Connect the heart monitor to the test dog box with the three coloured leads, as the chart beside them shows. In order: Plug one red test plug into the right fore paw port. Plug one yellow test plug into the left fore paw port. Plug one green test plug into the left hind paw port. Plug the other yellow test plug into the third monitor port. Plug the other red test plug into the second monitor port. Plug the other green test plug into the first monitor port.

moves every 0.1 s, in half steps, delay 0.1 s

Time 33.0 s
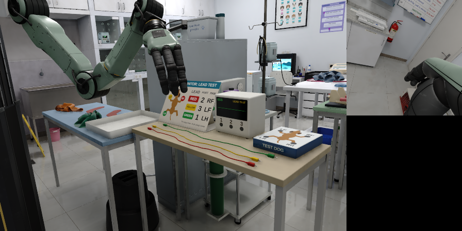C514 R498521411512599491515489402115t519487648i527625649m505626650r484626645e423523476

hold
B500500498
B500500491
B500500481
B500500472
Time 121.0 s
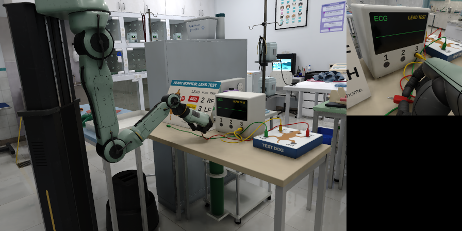C514 R530599558514585551597499475001t523541629i525568631m508554576r487551568e430589485

R534500485498536500500
R536500485500536498500
R536500485500536498500
R536500483498536500500
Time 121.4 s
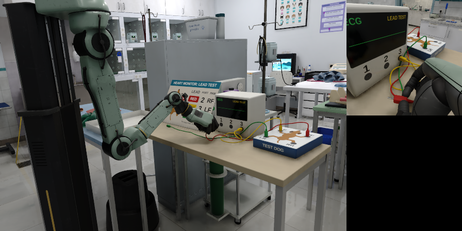C514 R538599555527585545586498450001t523541629i525568631m508554576r487551568e435588490

R536498485498536500500
R537498487500536500500
R535498489500536500500
R533498492498532500500
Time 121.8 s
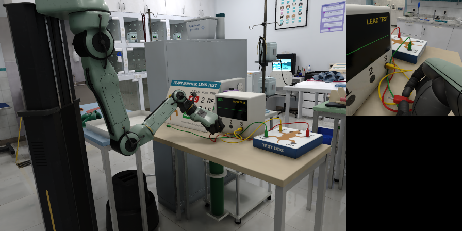C514 R547599551539585535569499428001t523541629i525568631m508554576r487551568e442587497

R528500500498524500500
R521500507500516500500
R511500507
hold
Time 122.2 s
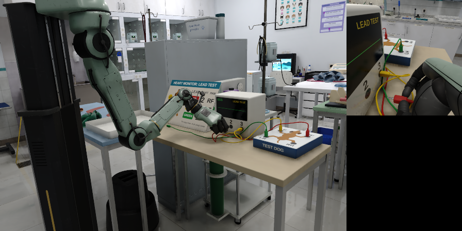C514 R553599550545585527554498416001t523541629i525568631m508554576r487551568e449584504

hold
hold
R505500505
R514500512
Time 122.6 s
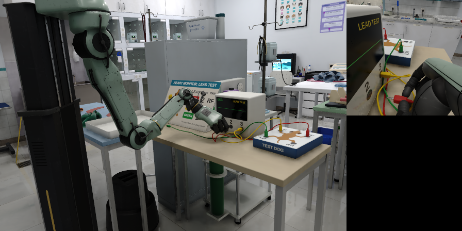C514 R554599550545585527554498416001t523541629i525568631m508554576r487551568e450584505

R523500521
R529500524
R527498523t502522488i504479487r500501500
R520498517
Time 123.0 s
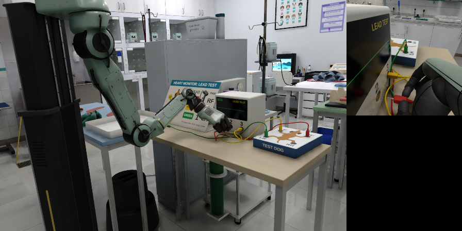C514 R558599554545585527554498416001t523541629i525568631m508554576r487551568e454582508

R516498514
R512500511
R509500509
R509500509
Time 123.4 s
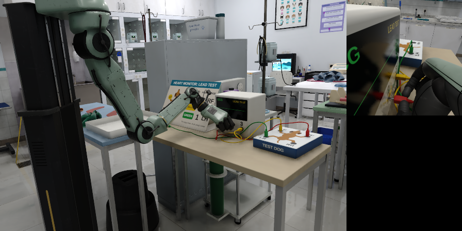C514 R562599557545585527554498416000t522541629i525568632m508554576r487552567e457580511

R512500511
R511500509
R509500509
R512502511
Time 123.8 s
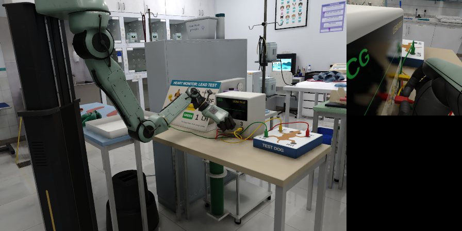C514 R564598559545585527554498416000t520542629i525568632m508554576r487552568e458579512

R512502513
R514502512
R514502512
R514500512
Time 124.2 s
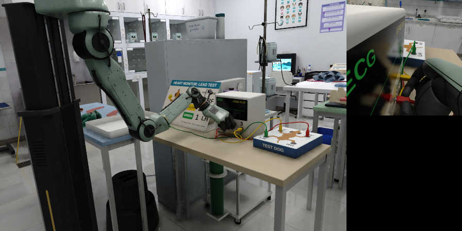C514 R564599559545585527554498416000t517542628i525568632m508554576r487552568e459579513

R514500512
hold
R509502509
hold
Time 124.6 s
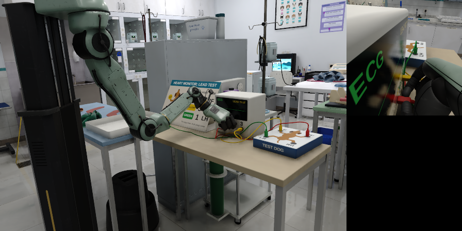C514 R565598560545585527554498416000t517542628i525568632m508554576r487552568e460578514

hold
R507502507t508519491i504480487m500500501r500500501
R504502503t506509496i501491493m500499506r500498505
R502502502t505498500i500504497m500498509r500497509
R500502502t504494501i499509498m500500508r500500508
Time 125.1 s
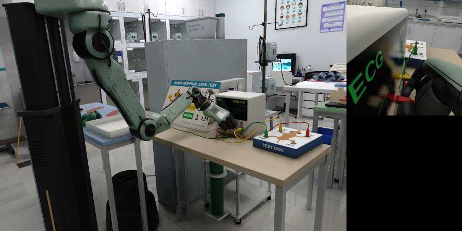C514 R565598560545585527554498416000t517542628i524568632m508554578r487551569e460578514

R500500500t504492502i499510500m500500504r500499507
Rt502493501i499507501m500500503r500499506
R500500498t501498500i500502500m499499505
Ri500499500r500499503
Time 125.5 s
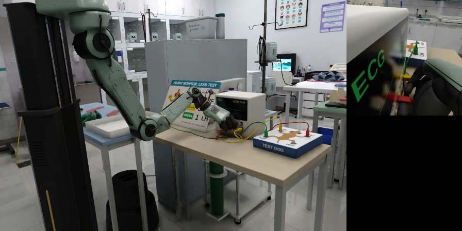C514 R565599561545585527554498416011t522535629i523578630m508553586r487549579e460578513

hold
Rr500500501
Rr500501500
R495494495
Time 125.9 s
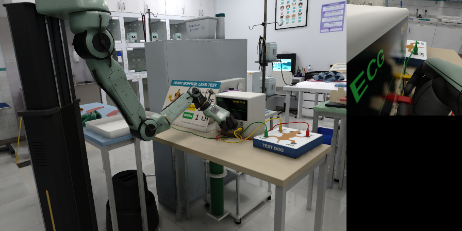C514 R565599560545585527554498416010t522535629i523577631m507552590r487548582e460578513

R489486491500498500500r500501499
R478476487500496500500
R468468486500492500500r500500499
R461470493500486500500
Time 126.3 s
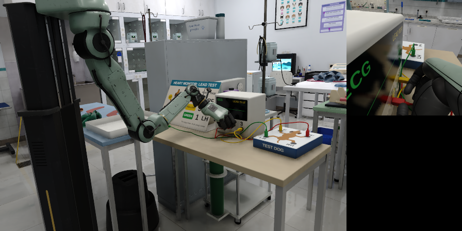C514 R562595558544585528556498417010t522535629i523577631m507552590r487549581e458579512

R456476506500480500500
R450486519500474500500r500500499
R447490529500470500500
R447496537500466500500
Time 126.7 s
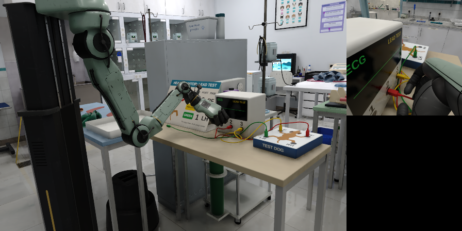C514 R551590561539585535569498428010t522535629i523577631m507552590r487549580e451583507

R445498544500464500500
R444500546500462500500
R444498546500462502500
R443500544500462502500
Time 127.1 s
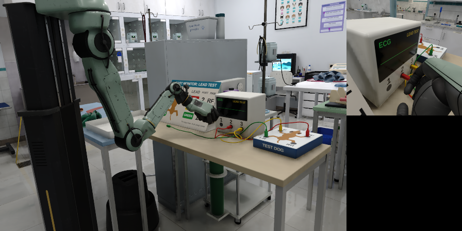C514 R538590571528586543586498449010t522535629i523577631m507552590r487549580e445585503

R443500544502462500500
R444500546502462500500t500501500
R444498546500464502500
R444498546500464502500
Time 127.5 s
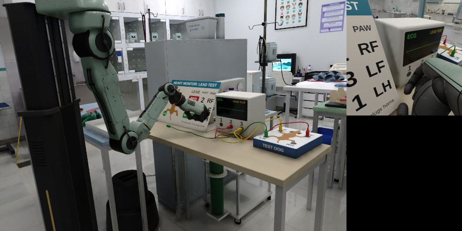C514 R525589581515586549597497476010t522536629i523577631m507552590r487549580e440587499

R446498548502462502500
R446498548502462500500
R444500546500462500500
R444500546500462502500
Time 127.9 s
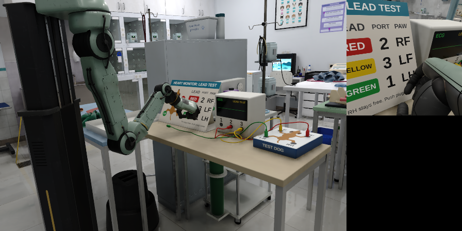C514 R512589592500586551600497504009t522536629i523577631m507552590r487549580e438587498

R446500548502462502500
R448506547502464502500
R450516545500466502500
R455524542500468500500
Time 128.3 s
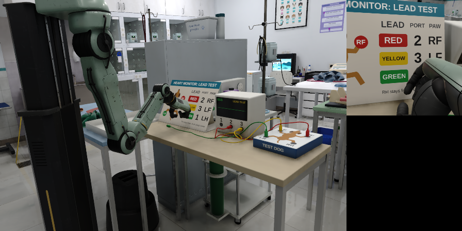C514 R499590602485586549595498531009t522536629i523577631m507552590r487549580e438587499

R463532539500472500500
R475534528502482502500
R488530516502490502500
R497518506
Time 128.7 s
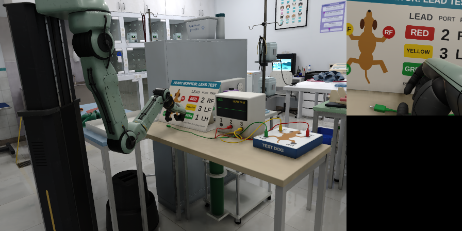C514 R492597609477586546588498548009t522536629i523577631m507552590r487549580e437587500

hold
hold
hold
R495504507
R488510514
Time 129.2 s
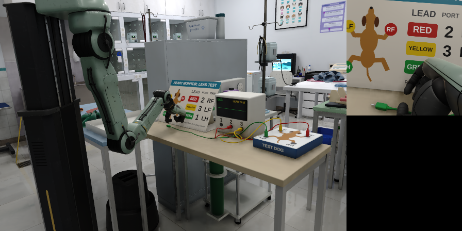C514 R491598610476586546587498549009t522536629i523577631m507552590r487549580e437587500

R481518527
R475524538500502500500
R475530536
R479530525
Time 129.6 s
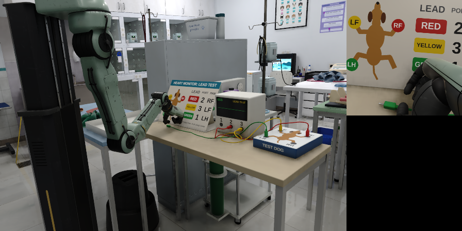C514 R488602615476586546588498548009t522536629i523577631m507552590r487549580e437587501

R489528512
R496524503i500498500
R500516500t500504500i501495500
R500508500
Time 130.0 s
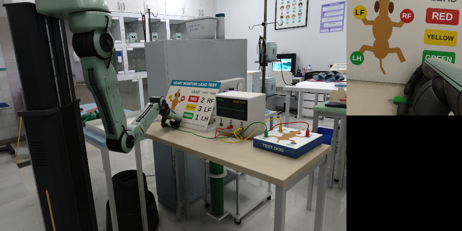C514 R485608619477586546588498548009t522536629i523577631m507552590r487549580e436587501

R500502500i501495500
Ri500495500
R500500500t500501500i500495500
Rt499502500i500495500
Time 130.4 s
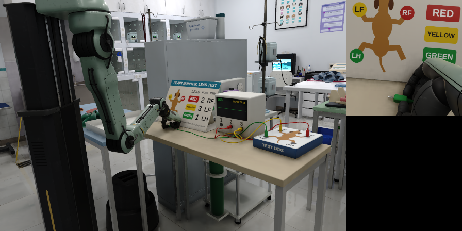C514 R485609619477586546588498548002t523540629i524571631m507552590r487549580e436587501

Rt500502498i501497498m500501499
Rt501510495i502490494m501500497r500500497
Rt502517490i503484489m501500496r500500496
Rt503520489i504480488m500500496
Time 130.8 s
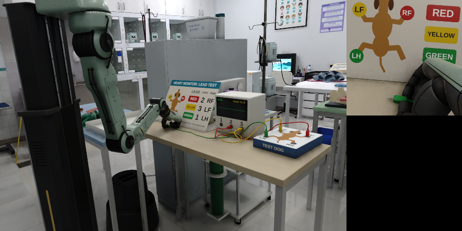C514 R485609619477586546588498548000t522541628i525568630m508552589r487549579e436587501

Rm500500496r500500497
Rt502520490m500500496r500500497
Rm500500496r500500497
Rt503520489m500500496r500500497
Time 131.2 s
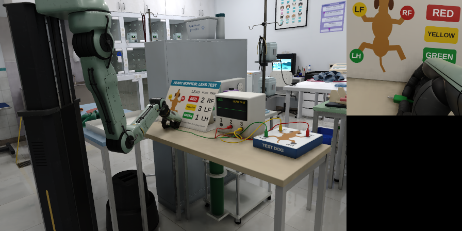C514 R485609619477586546588498548000t522541628i525568631m508552583r487549574e436587501

R500498500m500500496r500501497
R500490500
R502480498500502500500m500501497r500501497
R507470493500508500500
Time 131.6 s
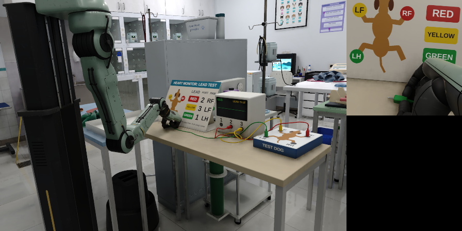C514 R485609619477586546588498548000t522542628i524568631m508552579r487550571e436587501

R512464486500514500500
R521466475500520500500m500501499r500501498
R528474466500524500500
R537484459500530500500
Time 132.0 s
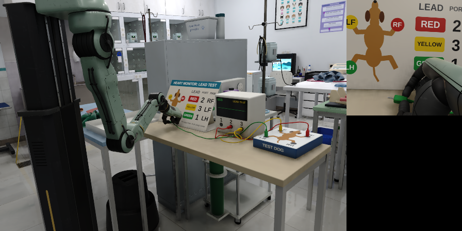C514 R488601616481585549592498538000t522542628i524568631m508554577r487550568e436587501

R544492452498534500500
R545498447498536500500
R547502445498538500500
R549500447500538498500
